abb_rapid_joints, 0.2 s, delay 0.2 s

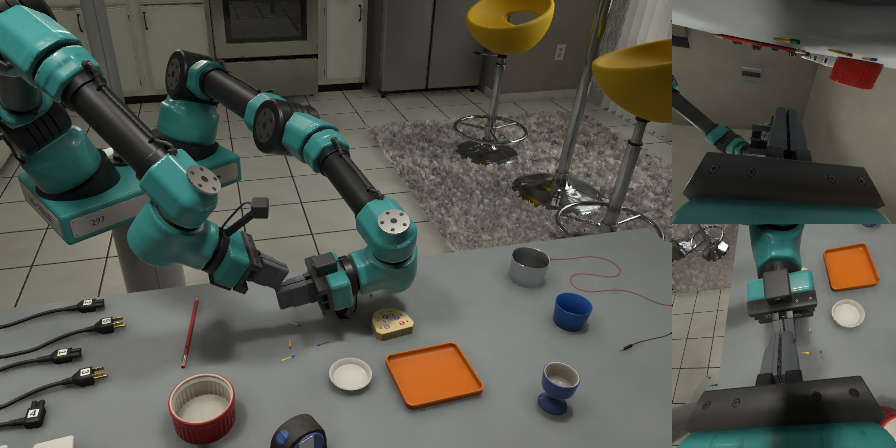R joints -2 48 82 52 36 -106, 740 -100 923, 37 72 -58, 90 -44 2, 2. L joints -9 86 22 58 100 73, 746 -90 879, -45 -88 -15, 89 -46 2, 1. Camera 1306 -514 1451, -61 59 -53, 69 72 1
T_ROB_R: MoveAbsJ [-2.4,48.1,81.9,52.0,36.0,-106.0], vmax, fine, tool0;
T_ROB_R: g_MoveTo 1.7;
T_ROB_L: MoveAbsJ [-9.0,85.9,22.3,58.3,99.7,72.8], vmax, fine, tool0;
T_ROB_L: g_MoveTo 1.1;

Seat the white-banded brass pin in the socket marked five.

T_ROB_R: MoveAbsJ [-2.4,48.0,81.9,51.9,36.1,-105.8], vmax, fine, tool0;
T_ROB_R: g_MoveTo 11.7;
T_ROB_L: g_MoveTo 0.2;
